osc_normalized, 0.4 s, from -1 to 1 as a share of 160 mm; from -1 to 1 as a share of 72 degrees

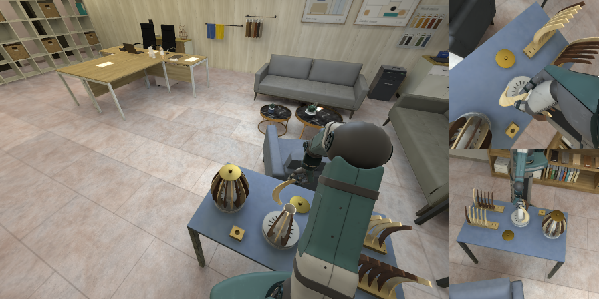R 536 -194 1145, 27 54 -80, -35 -72 -60, 6, tips 15 33 124, 16 63 125, 6 45 62. Base. Camera 24 168 1820, 75 -4 -66, -6 -100 0

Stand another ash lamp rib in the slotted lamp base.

[-0.376, 0.357, -0.112, -0.001, 0.000, 0.320, 1.00, 0.007, -0.001, -0.004, 0.000, 0.000, 0.000, 0.000, 0.000, 0.000, 0.000, 0.000, 0.000]
